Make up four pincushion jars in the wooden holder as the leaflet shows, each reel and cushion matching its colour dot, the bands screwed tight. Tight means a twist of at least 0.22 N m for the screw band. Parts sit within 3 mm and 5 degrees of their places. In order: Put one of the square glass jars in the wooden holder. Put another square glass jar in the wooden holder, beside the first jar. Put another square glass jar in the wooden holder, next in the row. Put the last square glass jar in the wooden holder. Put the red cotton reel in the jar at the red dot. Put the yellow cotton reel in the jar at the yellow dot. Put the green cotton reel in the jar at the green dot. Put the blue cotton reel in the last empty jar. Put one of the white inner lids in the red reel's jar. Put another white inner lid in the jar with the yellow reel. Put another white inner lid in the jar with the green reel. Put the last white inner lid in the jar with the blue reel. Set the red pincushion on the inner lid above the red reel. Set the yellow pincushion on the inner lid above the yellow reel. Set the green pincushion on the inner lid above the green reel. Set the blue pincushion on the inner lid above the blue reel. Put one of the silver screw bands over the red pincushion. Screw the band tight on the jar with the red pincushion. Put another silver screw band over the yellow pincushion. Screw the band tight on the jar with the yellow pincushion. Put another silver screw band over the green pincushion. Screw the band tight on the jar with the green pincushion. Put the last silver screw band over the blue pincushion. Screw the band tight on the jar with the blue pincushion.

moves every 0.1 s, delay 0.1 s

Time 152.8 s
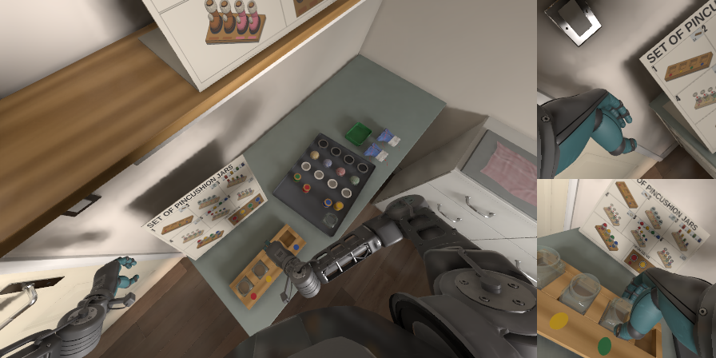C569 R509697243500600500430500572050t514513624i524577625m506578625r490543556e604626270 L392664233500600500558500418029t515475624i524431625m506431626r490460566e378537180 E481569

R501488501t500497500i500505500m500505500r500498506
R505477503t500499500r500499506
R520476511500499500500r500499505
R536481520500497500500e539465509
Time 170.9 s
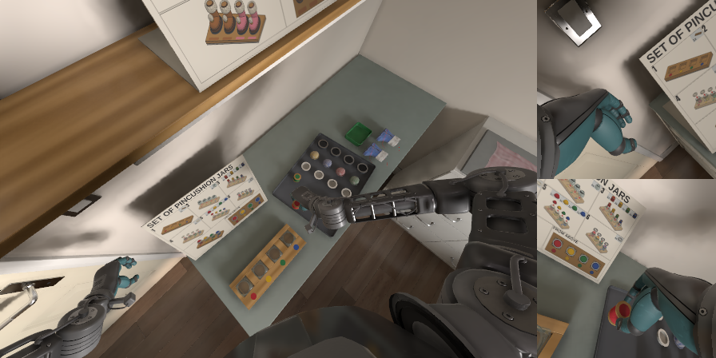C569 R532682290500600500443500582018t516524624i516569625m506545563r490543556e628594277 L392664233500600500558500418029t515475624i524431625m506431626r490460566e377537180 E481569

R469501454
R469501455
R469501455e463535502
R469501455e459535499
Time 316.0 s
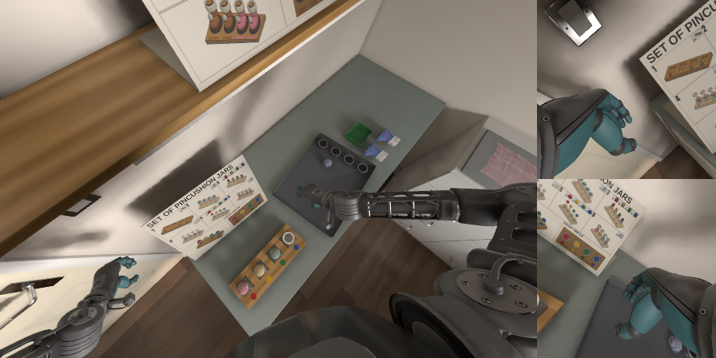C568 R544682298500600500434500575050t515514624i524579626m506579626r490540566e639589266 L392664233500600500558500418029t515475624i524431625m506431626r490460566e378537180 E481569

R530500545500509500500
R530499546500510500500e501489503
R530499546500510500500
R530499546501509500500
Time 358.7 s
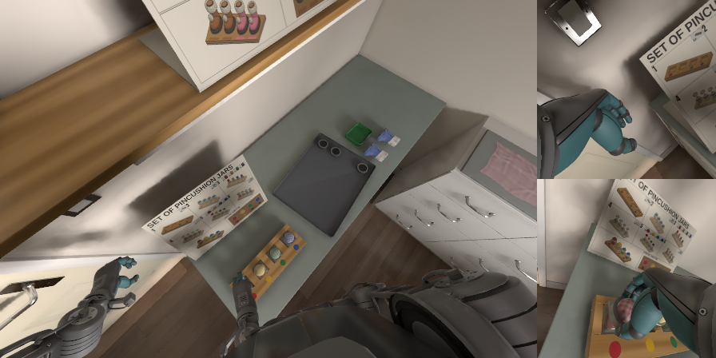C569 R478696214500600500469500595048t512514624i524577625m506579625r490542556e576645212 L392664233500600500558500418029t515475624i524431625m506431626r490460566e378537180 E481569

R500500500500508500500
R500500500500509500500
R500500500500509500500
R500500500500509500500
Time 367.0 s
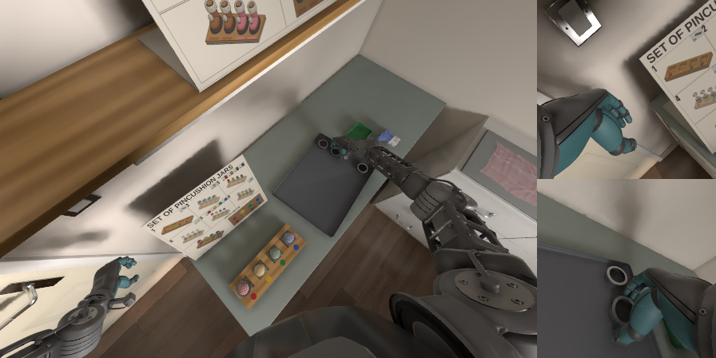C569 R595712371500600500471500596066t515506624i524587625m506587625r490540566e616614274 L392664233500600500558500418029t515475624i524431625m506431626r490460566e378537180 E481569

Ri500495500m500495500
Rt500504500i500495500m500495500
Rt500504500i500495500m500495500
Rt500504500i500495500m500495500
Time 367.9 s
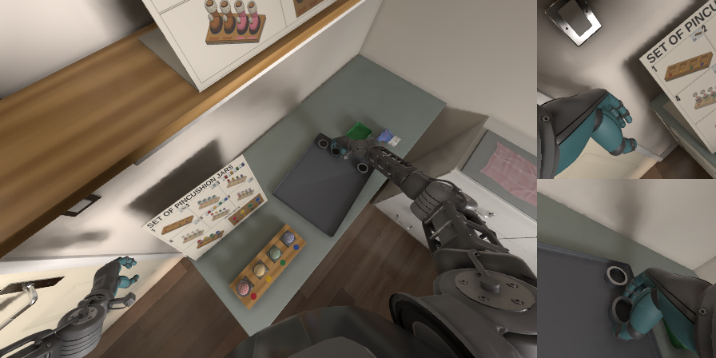C569 R595712371500600500471500596050t515514624i524579625m506579625r490540564e616614274 L392664233500600500558500418029t515475624i524431625m506431626r490460566e378537180 E481569

Rr500500497
Rr500500497
Rr500500497
hold
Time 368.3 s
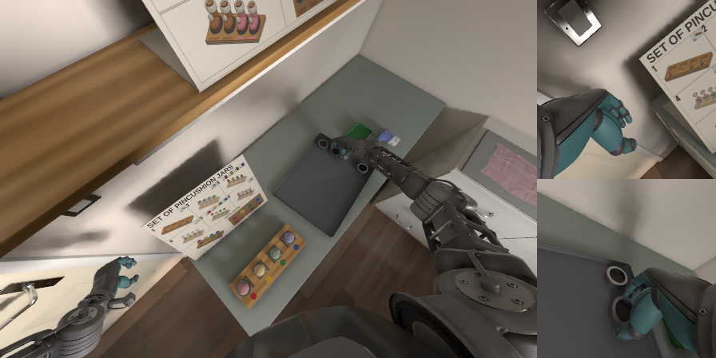C569 R595712371500600500471500596050t515514624i523578625m506579625r490540560e616614274 L392664233500600500558500418029t515475624i524431625m506431626r490460566e378537180 E481569

Rt500515498r500501497
hold
hold
R500487500500499500500r500501499
R500473500500497500500
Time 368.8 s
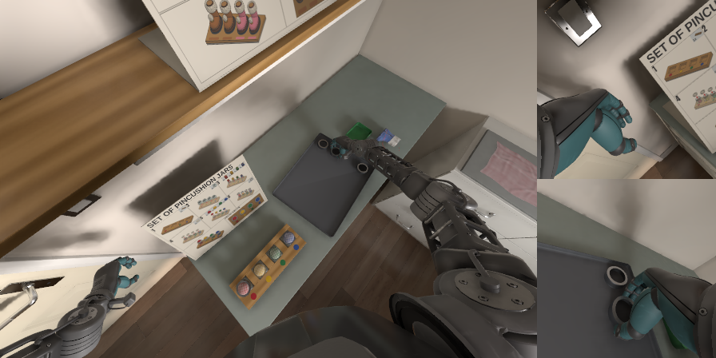C569 R595712371500600500471500596050t515514624i523578625m506579625r490541557e616614274 L392664233500600500558500418029t515475624i524431625m506431626r490460566e378537180 E481569

R501459500500492500500
R499451498500487500500r499501499
R495448493500485500500
R489452485500484501500
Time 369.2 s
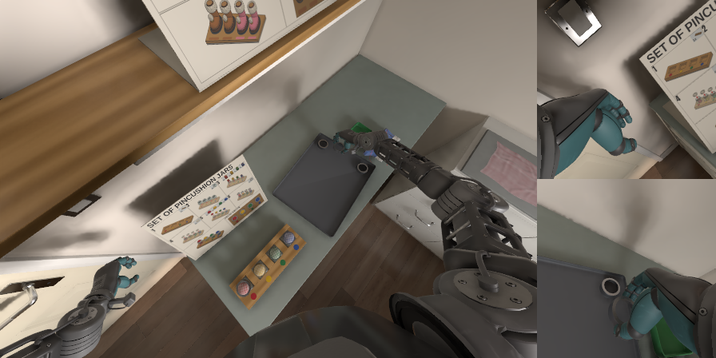C569 R595696370501600500460500592050t515514624i523578625m506579625r490542556e626605272 L392664233500600500558500418029t515475624i524431625m506431626r490460566e378537180 E481569

R480471472499484501500
R472490461499484500500
R467500454499484500500
R467501454500484500500
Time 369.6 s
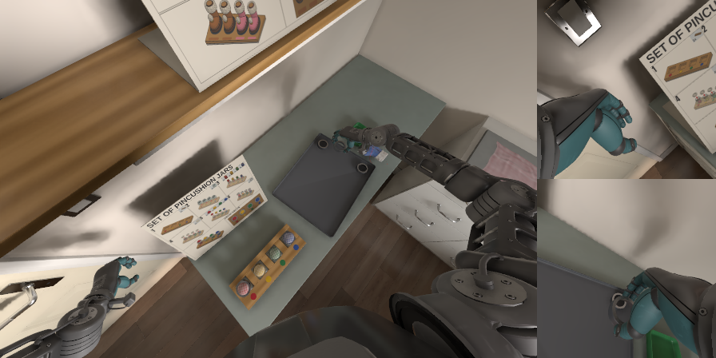C568 R587683359501600500440500580050t515514624i523578625m506579625r489543556e635595267 L392664233500600500558500418029t515475624i524431625m506431626r490460566e377537180 E481569

R468501455500484501500
R468501455499484501500e507488496
R468500454499485500500
R468500455500485500500
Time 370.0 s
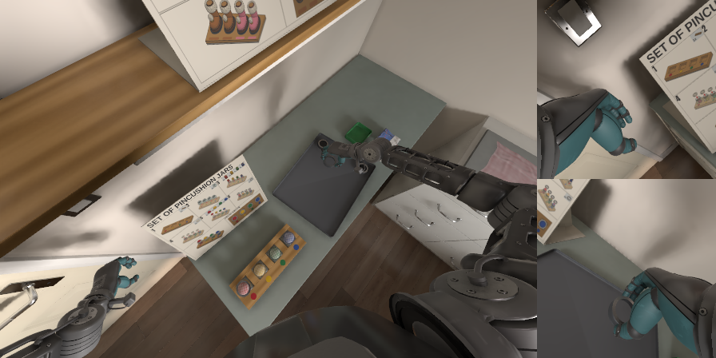C569 R572683339500600500422500563050t515514624i523578625m506579625r489543556e639590264 L392664233500600500558500418029t515475624i524431625m506431626r490460566e378537180 E481569

R468501454499484500500
R468501454499484500500
R468500455500484500500
R468500455499485501500
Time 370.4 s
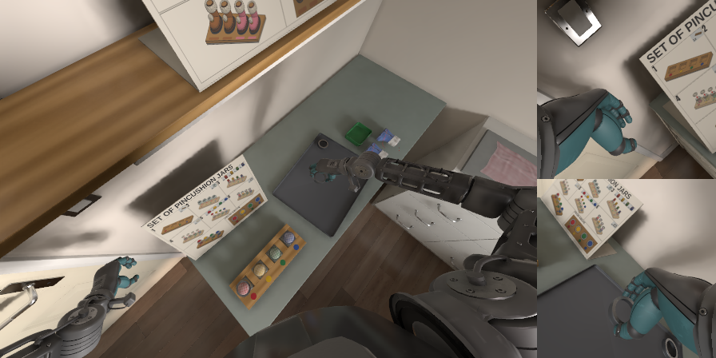C569 R559683320501600501410500543050t515514624i523578625m506579625r489543556e641589262 L392664233500600500558500418029t515475624i524431625m506431626r490460566e378537180 E481569

R468500455499485501500
R468501455500484500500
R468501454500484500500
R468500455499485500500
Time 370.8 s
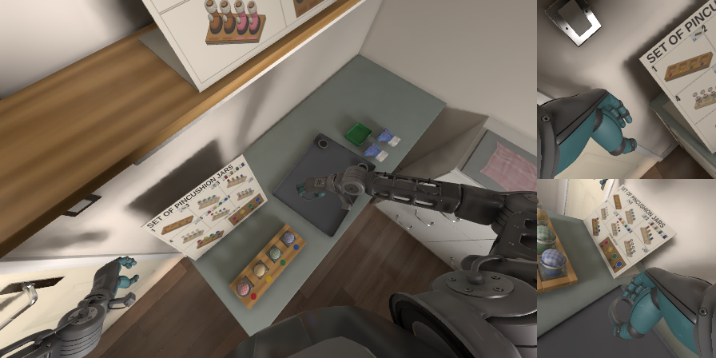C568 R545683300500600501402500521050t515514624i523578625m506579625r489543556e640592261 L392664233500600500558500418029t515475624i524431625m506431626r490460566e378537180 E481569

R468500455499485500500
R468501455500484500500
R468501454500484500500
R468500455499485500500
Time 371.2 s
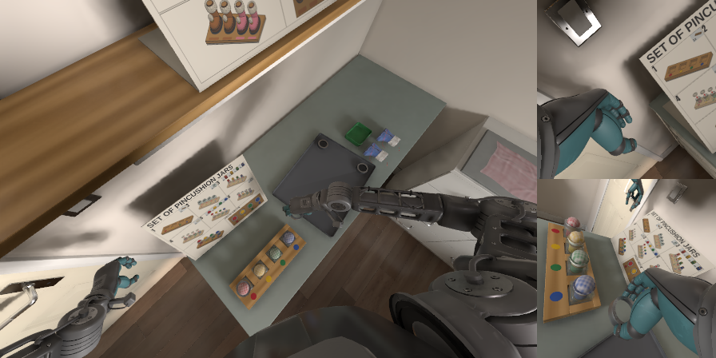C568 R530683280500600501400500498050t515514624i523578625m506579625r489543556e635602261 L392664233500600500558500418029t515475624i524431625m506431626r490460566e378537180 E481569

R468500455499485500500
R468500455500484500500
R468500454500484500500
R468500455500485500500
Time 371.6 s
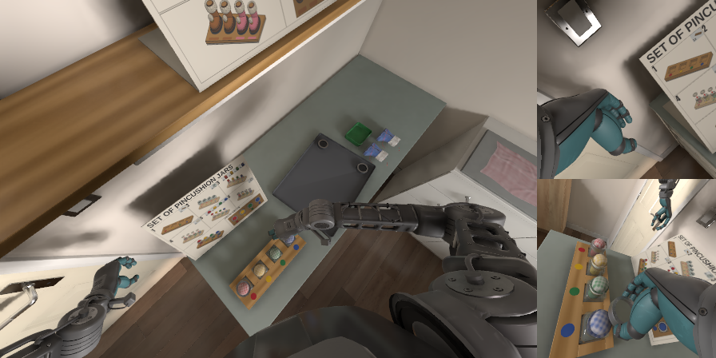C568 R516683261500600500403500474050t515514624i523578625m506579625r489543556e626614261 L392664233500600500558500418029t515475624i524431625m506431626r490460566e377537180 E481569

R468500455500485500500
R469500456500484500500
R471500458499485500500
R474502462499487500500
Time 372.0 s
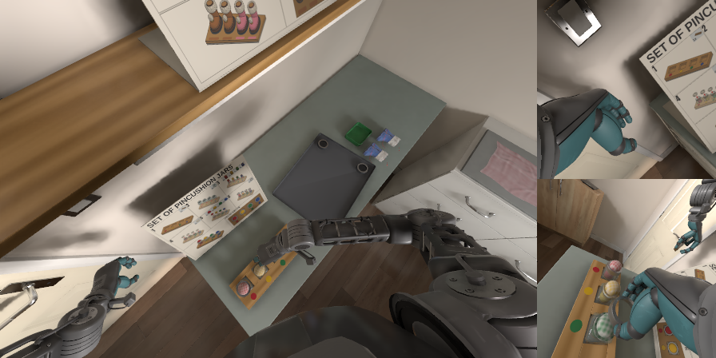C569 R502683241500600501412500452050t515514624i523578625m506579625r489543556e612627261 L392664233500600500558500418029t515475624i524431625m506431626r490460566e377537180 E481569

R481506473500491500500
R489509485500495500500
R497507494500498500500
R500503498500499500500
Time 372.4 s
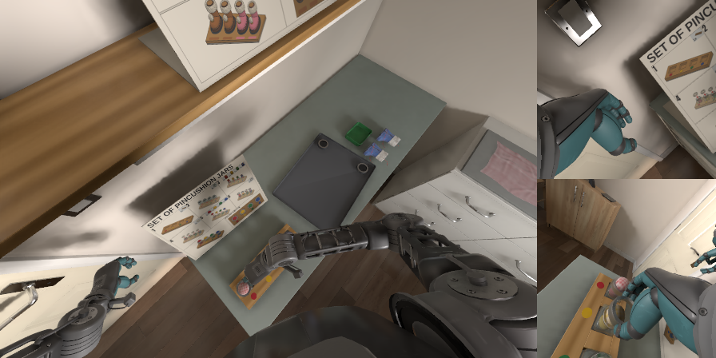C569 R494685229500600500420500440050t515514624i523578625m506579625r489543556e600634259 L392664233500600500558500418029t515475624i524431625m506431626r490460566e378537180 E481569

hold
hold
hold
R499501501501500499500
R498503500502500497500
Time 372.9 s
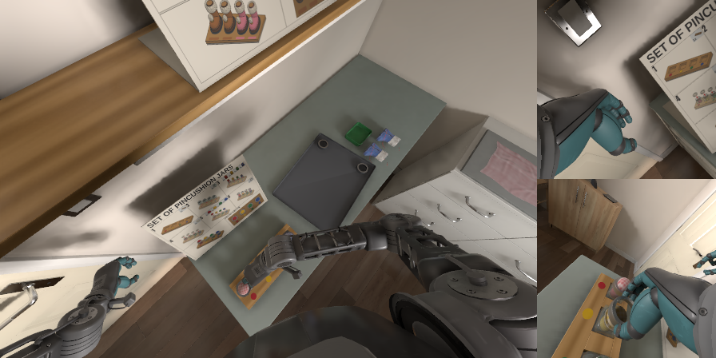C569 R494686228500600500420500440050t515514624i523578625m506579625r489543556e600634259 L392664233500600500558500418029t515475624i524431625m506431626r490460566e378537180 E481569

R498504499503500495500
R498505498504500495500
R498506498504500495500
R498506498504500495500
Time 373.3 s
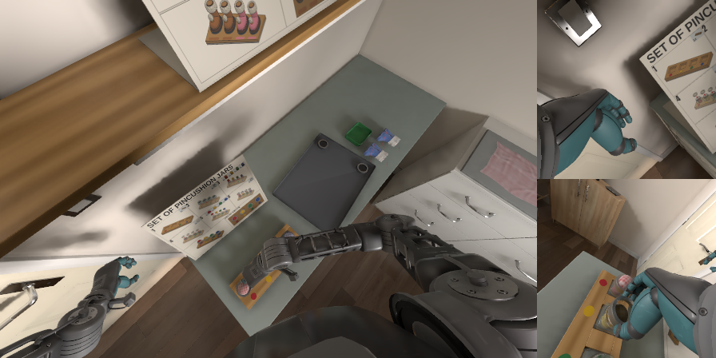C569 R493688228506600505421508440050t515514624i523578625m506579625r489543556e596636259 L392664233500600500558500418029t515475624i524431625m506431626r490460566e378537180 E481569

R498505499504500495500
R498505499503500496500
R499505499
R500505499
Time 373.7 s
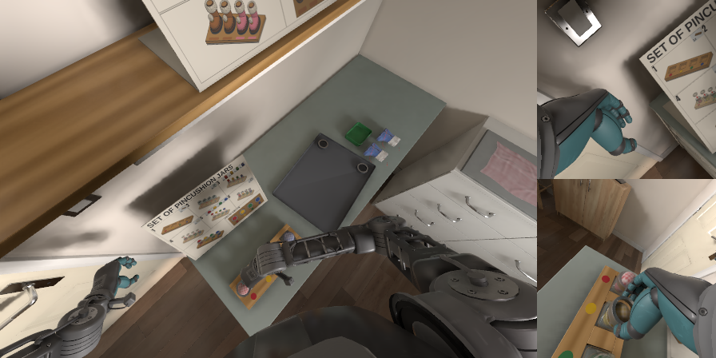C569 R492690228513599510421516440050t515514624i523578625m506579625r489543556e591637258 L392664233500600500558500418029t515475624i524431625m506431626r490460566e378537180 E481569

R501504500
R502503501
R502503502
R502503501499500501500
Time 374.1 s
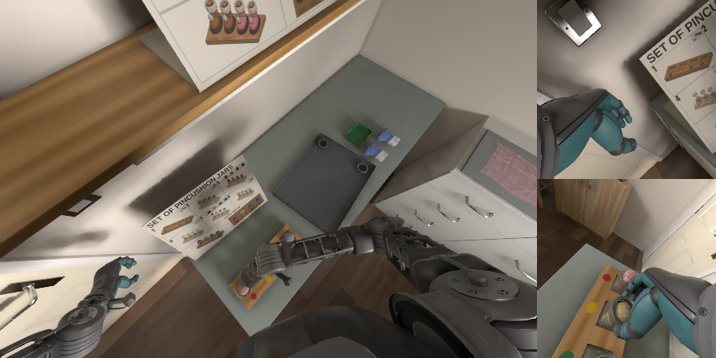C569 R493692228513599510421517440050t515514624i523578625m506579625r489543556e592638258 L392664233500600500558500418029t515475624i524431625m506431626r490460566e378537180 E481569

R501502501498500502500
R502502502497500503500
R502501502497500505500
R503501501495500506500
